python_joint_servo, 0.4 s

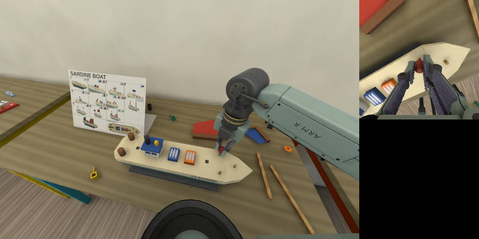R joints 86 104 -65 134 -62 98 84, 521 -77 940, 0 0 -100, -51 -86 0, 15. Torso joints 601. Base. Head 12 44. Camera 236 17 1334, 70 15 -70, 21 -98 0
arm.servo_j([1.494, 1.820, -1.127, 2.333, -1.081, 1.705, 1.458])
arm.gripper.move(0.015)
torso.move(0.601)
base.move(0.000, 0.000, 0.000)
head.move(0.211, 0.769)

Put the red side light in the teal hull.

arm.servo_j([1.500, 1.797, -1.176, 2.363, -1.130, 1.676, 1.462])
arm.gripper.move(0.000)
